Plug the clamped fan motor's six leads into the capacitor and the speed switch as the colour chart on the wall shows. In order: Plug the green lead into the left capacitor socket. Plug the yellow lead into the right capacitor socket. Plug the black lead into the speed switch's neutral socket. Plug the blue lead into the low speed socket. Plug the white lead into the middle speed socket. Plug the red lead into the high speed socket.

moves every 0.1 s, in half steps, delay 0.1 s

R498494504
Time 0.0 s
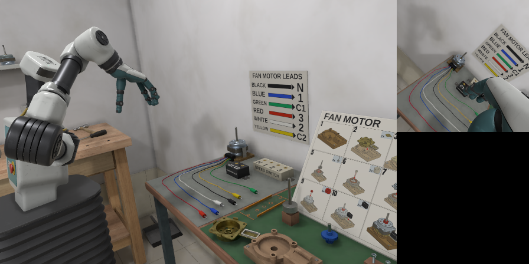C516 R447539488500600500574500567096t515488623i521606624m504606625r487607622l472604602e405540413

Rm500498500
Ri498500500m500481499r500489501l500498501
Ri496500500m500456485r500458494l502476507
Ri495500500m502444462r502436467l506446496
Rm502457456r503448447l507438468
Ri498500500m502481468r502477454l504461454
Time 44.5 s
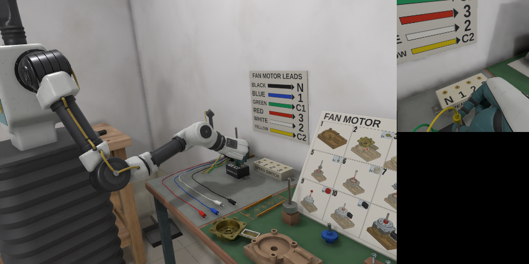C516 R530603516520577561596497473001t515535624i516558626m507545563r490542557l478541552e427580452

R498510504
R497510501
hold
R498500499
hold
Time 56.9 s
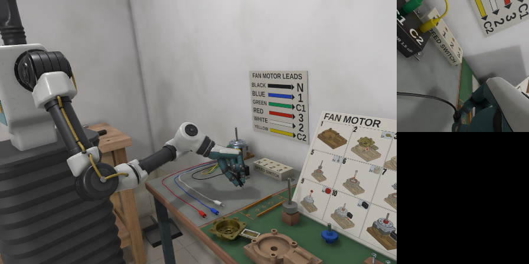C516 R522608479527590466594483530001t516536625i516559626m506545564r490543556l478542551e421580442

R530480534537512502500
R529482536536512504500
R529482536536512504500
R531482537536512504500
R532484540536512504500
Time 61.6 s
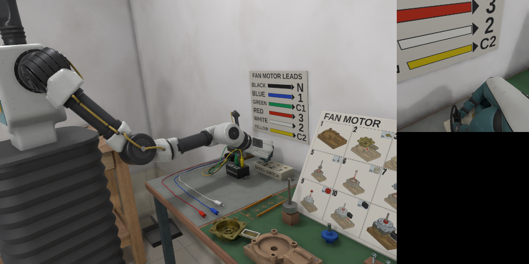C516 R553608526520577561596497473000t516537624i516558626m506545563r490543556l478542551e445570474

Rt501523491i503477490
Rt501520492i501479491
Rt500509497i499490496
R499498502t500499500i499501500
R501486503501500503500t500497500i499503500
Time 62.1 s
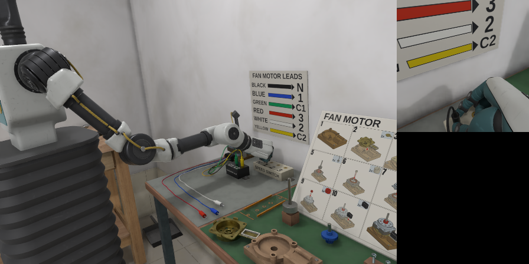C516 R553609526519577561596497473000t515536624i519558626m506545563r490543556l478542551e445570474

R501470503t501496500i500505500
R500460504501500503500t501495500i498505500m500499504r500498502l500499501
R498468504501500503500t500496500i497503500m500498507r500499504l500500503
R496480503t499498500m500498508r500497505l500499504
Rt499500500i498499499m500500506r500499506l501497504
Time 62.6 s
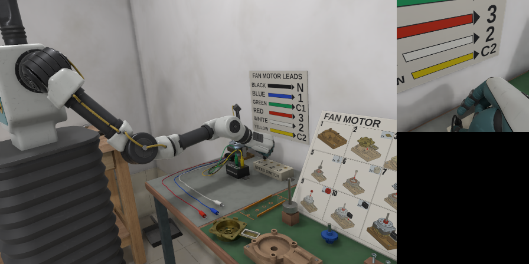C516 R554603527517577562596500473008t516530625i517564626m506543568r490541559l478541553e446570473

Rm500501504l501498505
R498496499m500500502r500501503
Rt500503500i500498500m500500503r500500503l500500503
R497496501t500506500i500496500m500500502
Ri500495500
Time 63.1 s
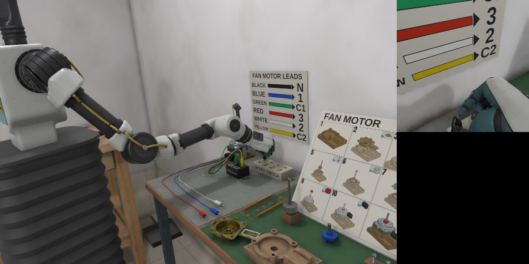C516 R554603527517577562596500473006t515532625i516562625m506543574r490540565l479539559e446569473

Rt500505500i500495500
R497496501t500505500i500495500
Rt500505500i501495500
Rt500502500i501495500
Rt500504499i500496499
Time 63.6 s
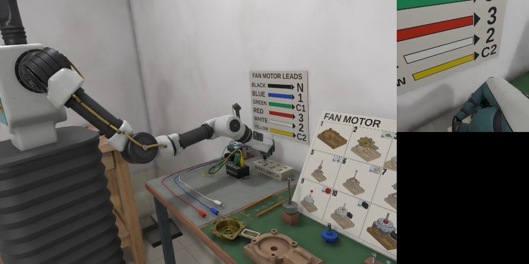C516 R554603527517577562596500473000t515538625i516556626m506543574r490540566l478539560e446569473

Rt501508497i501493497m500500498r500500498l501501499
R496498498t501513495i502489495m500500497r500500497l501500497
R496500498t501515495i502487495m500500497
R496508498m500500497r500500497l501500497
R496520498m500500497r500500497l501500497
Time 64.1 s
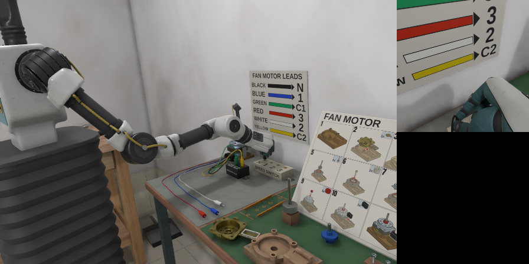C516 R554603527517577562596500473000t515540624i516555625m506543571r491540563l479539557e446569473

R496528498m500500497
R496530500t500508498i501492498m500500497r499500497l500500498
R496530500
R496530500
R496530500i501495498m500501499r500502500l500501500
